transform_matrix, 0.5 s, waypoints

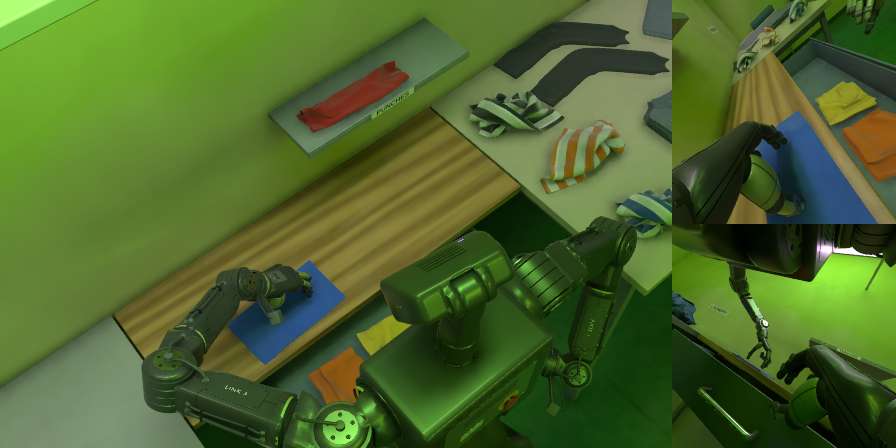R 124 -189 796, 73 51 -46, 38 25 89, 33, tips 15 23 125, 24 71 126, 6 71 125, -10 40 66, -22 39 60. L 456 57 832, 0 -1 -100, -5 100 -1, 78, tips 15 0 124, 23 -93 126, 6 -93 125, -10 -40 66, -21 -39 59. Base. Camera -325 439 2433, 46 -31 -83, -62 -79 -5
right matrix: -0.573 0.383 0.725 0.124 0.820 0.253 0.514 -0.189 0.013 0.889 -0.459 0.796; gripper: 0.033; thumb: 0.015 0.023 0.125; index: 0.024 0.071 0.126; middle: 0.006 0.071 0.125; ring: -0.010 0.040 0.066; little: -0.022 0.039 0.060
left matrix: -0.999 -0.054 -0.002 0.456 -0.054 0.999 -0.006 0.057 0.003 -0.006 -1.000 0.832; gripper: 0.078; thumb: 0.015 0.000 0.124; index: 0.023 -0.093 0.126; middle: 0.006 -0.093 0.125; ring: -0.010 -0.040 0.066; little: -0.021 -0.039 0.059
base: 0.000 0.000 0.000

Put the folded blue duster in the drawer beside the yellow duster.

right matrix: -0.573 0.383 0.725 0.125 0.820 0.253 0.514 -0.189 0.013 0.889 -0.458 0.796; ring: -0.010 0.040 0.065
left matrix: -0.999 -0.054 -0.002 0.455 -0.054 0.999 -0.006 0.057 0.003 -0.006 -1.000 0.816; thumb: 0.015 -0.001 0.124; index: 0.023 -0.094 0.125; little: -0.021 -0.039 0.058
